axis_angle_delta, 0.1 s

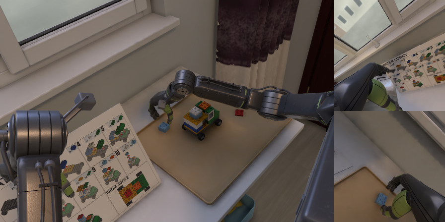R 623 -244 63, -1 1 -100, 100 -6 -1, 46, tips 15 16 124, 23 77 125, 6 77 125, -10 40 66, -21 39 59. L 533 250 365, 0 0 -100, -100 0 0, 96, tips 15 12 123, 21 -106 124, 4 -106 125, -13 -107 122, -28 -104 102. Base. Camera 116 385 835, 45 -59 -67, -84 -53 -9

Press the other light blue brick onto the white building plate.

right position: 0.0 0.0 -0.9; rotation: 0.04 -0.96 -0.29 0.4; gripper: 3.9; thumb: 0.0 0.9 -0.1; index: 0.0 -0.4 -0.1; middle: 0.0 -0.4 -0.1; ring: 0.0 0.0 -0.1; little: 0.0 0.0 -0.1
left position: 0.0 0.0 0.0
base: 0.0 0.0 0.0
